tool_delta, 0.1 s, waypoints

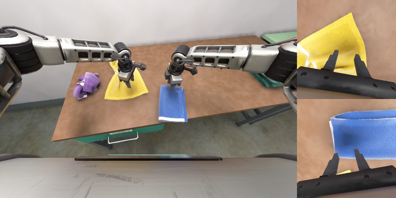R 127 450 376, -1 100 9, 8 9 -99, 43. L -108 454 401, 1 100 9, -29 9 -95, 44. Base. Head 0 58. Camera 1338, 0 85 53, 100 0 0

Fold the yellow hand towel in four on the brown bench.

R498500500500500500500 L499500500500500500500 B500500589 E500500
